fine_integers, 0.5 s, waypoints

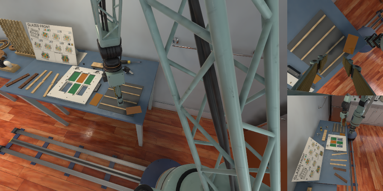R 414 482 946, -13 1 -99, -80 -59 10, 69. Base. Camera 49 227 1581, 55 14 -82, 24 -97 0
41363,48213,94554,27474,-14011,-1829,6925,0,0,0

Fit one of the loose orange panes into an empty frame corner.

38451,39818,93567,25800,-16052,-2493,6925,-1,1,-1
